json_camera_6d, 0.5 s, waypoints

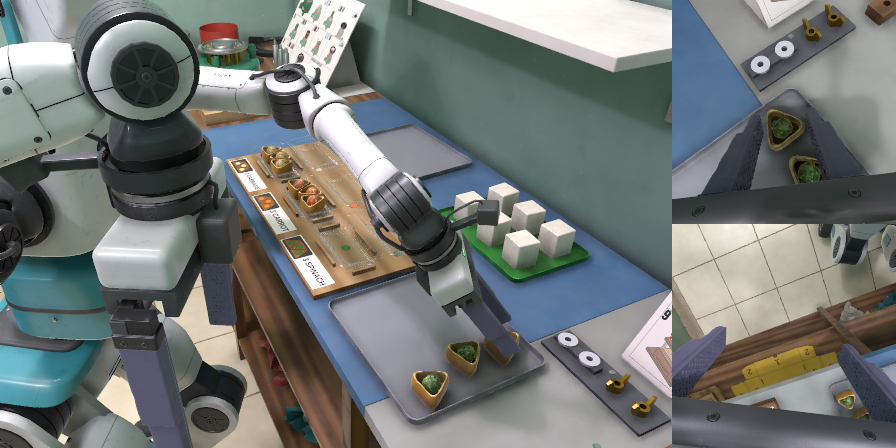R -112 121 465, 1 84 55, 9 -55 83, 128. L 237 151 791, 61 68 41, -6 55 -83, 49. Base. Camera 616, -1 -84 -55
{"right": {"position": [-0.112, 0.121, 0.465], "rotation": [-0.996, -0.038, 0.077, 0.085, -0.547, 0.833], "gripper": 0.128}, "left": {"position": [0.237, 0.151, 0.791], "rotation": [0.790, -0.483, -0.378, -0.061, 0.551, -0.832], "gripper": 0.049}, "base": [0.000, 0.000, 0.000]}

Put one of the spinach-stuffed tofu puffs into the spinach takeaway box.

{"right": {"position": [-0.113, 0.121, 0.465], "rotation": [-0.996, -0.038, 0.077, 0.085, -0.547, 0.833], "gripper": 0.128}, "left": {"position": [0.242, 0.161, 0.797], "rotation": [0.789, -0.484, -0.377, -0.059, 0.551, -0.832], "gripper": 0.046}, "base": [0.000, 0.000, 0.000]}
